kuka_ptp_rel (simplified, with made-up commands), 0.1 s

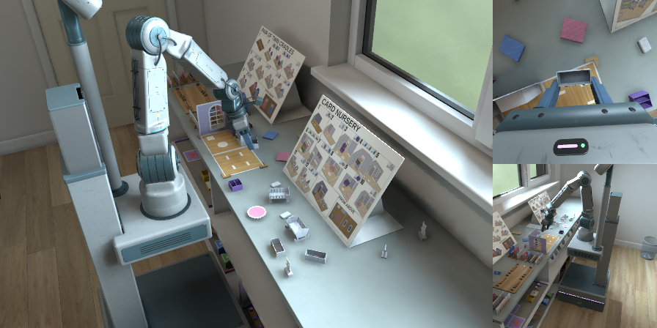R joints -75 8 -51 137 -12 24 53, 412 120 801, 30 -9 -95, -31 -95 -1, 55. Torso joints 341. Base. Camera -110 -1229 1710, 29 77 -57, 92 -38 -5

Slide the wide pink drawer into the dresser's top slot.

PTP_REL {A1 -1.78, A2 -0.45, A3 1.19, A4 0.51, A5 -0.78, A6 0.19, A7 0.84}
GRIP(51.4)
